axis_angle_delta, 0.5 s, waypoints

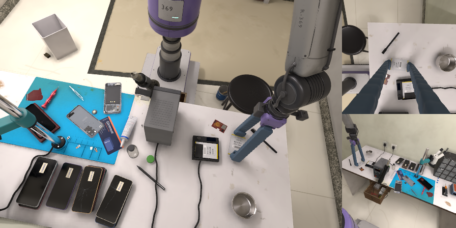R 723 401 22, 2 0 -100, 99 -11 2, 83. Camera 1032 126 815, -44 -3 -90, -17 98 5

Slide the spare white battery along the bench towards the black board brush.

position: -9.1 0.5 -0.2; rotation: -0.01 0.15 0.99 5.9
